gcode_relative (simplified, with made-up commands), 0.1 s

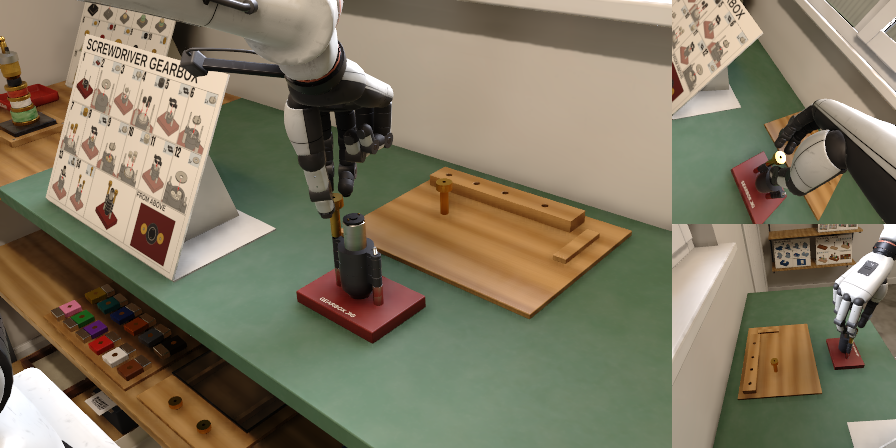R 523 -21 159, 1 0 -100, 84 53 1, 33, tips 21 39 177, 34 94 178, 9 93 178, -14 58 94, -31 55 84. Base. Camera -20 -633 566, 58 65 -49, 71 -70 -8

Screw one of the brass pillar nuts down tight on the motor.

G91 G1 X0.4 Y-0.4 Z0.1 A-0.2 B-0.2 C8.2 S33.5
